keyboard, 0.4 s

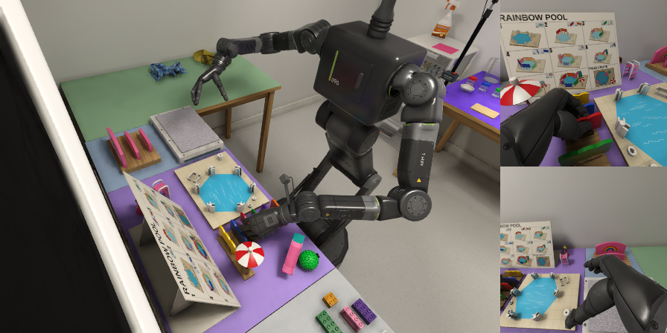R -104 620 995, 22 76 -61, -94 0 -34, 96, tips 15 -12 123, 21 106 124, 4 106 125, -13 107 122, -28 104 102. L 54 819 575, -40 81 43, 81 9 58, 2, tips 15 -38 125, 21 -55 126, 4 -55 125, -13 -53 123, -28 -53 110. Base. Camera 884, 5 70 71, 100 -8 0

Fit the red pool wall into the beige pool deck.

L> a19 r42 w15 q11 l1 x2
